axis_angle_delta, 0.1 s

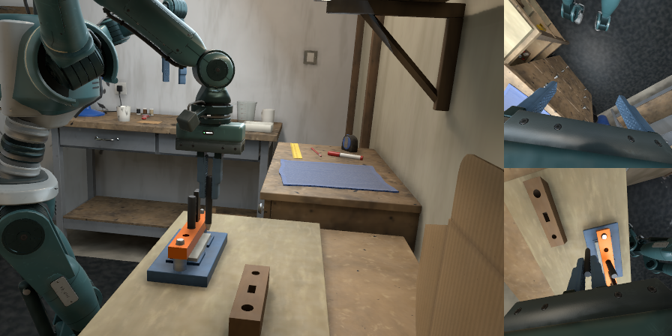R 191 -561 190, 0 0 -100, -75 66 0, 11. L 409 80 351, 0 0 -100, 0 100 0, 110. Base. Camera -165 -1198 409, 56 80 -23, 83 -56 5

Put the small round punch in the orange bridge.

right position: -1.6 3.6 -0.5; rotation: 0.96 0.28 -0.05 0.4; gripper: 0.0
left position: 0.0 0.0 0.0
base: 0.0 0.0 0.0
